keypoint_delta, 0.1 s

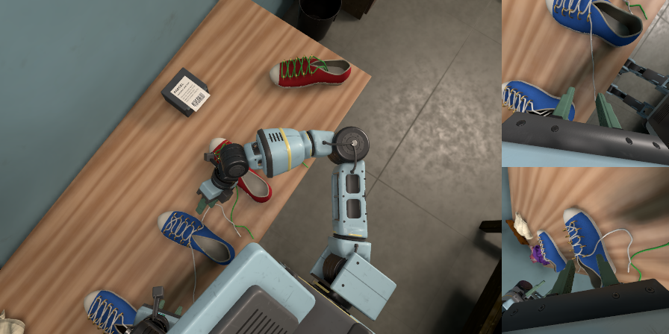R -125 1036 75, -43 73 -53, 61 67 43, 40. L -209 985 -205, 4 99 14, 95 0 -31, 40. Base. Camera 1175, 1 98 19, 100 -1 0

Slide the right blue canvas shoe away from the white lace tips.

R504475533500500500500500500 L500499500 B500500500
